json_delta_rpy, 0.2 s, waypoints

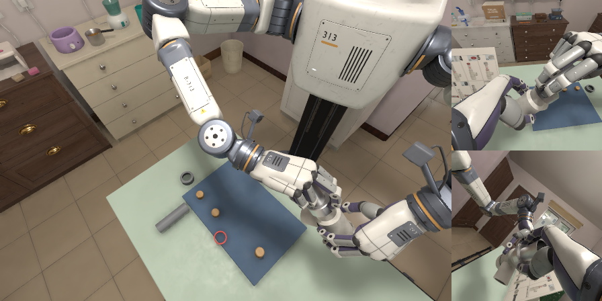R 501 98 1124, 0 70 -72, -9 71 70, 41, tips 14 18 124, 25 73 125, 7 75 125, -10 42 56, -22 41 51. L 501 148 1076, -16 -53 -83, -99 5 16, 44, tips 12 -17 124, 25 -76 126, 6 -77 126, -10 -42 56, -22 -41 51. Base. Camera 720 55 1529, -44 -35 -83, -57 82 -4

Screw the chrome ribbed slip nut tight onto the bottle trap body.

{"right": {"rotation": {"roll": -3.4, "pitch": 18.7, "yaw": -20.2}, "grip": 0.27, "thumb": {"thumb_x": 4.6, "thumb_y": 39.1, "thumb_z": -13.9}, "index": {"index_x": -3.0, "index_y": -20.9, "index_z": -5.9}, "middle": {"middle_x": -1.2, "middle_y": -21.5, "middle_z": -7.9}, "ring": {"ring_x": -0.1, "ring_y": 0.3, "ring_z": -0.1}, "little": {"little_x": 0.4, "little_y": 0.0, "little_z": -0.1}}, "left": {"position": {"x": -0.4, "y": -0.1, "z": 0.1}, "rotation": {"roll": 0.1, "pitch": -0.1, "yaw": 0.0}, "grip": 0.30, "thumb": {"thumb_x": 6.1, "thumb_y": -39.9, "thumb_z": -14.0}, "index": {"index_x": -2.4, "index_y": 19.5, "index_z": -4.2}, "middle": {"middle_x": -1.3, "middle_y": 21.1, "middle_z": -6.9}, "ring": {"ring_x": -0.1, "ring_y": -0.3, "ring_z": -0.1}, "little": {"little_x": 0.8, "little_y": 0.8, "little_z": 0.4}}}
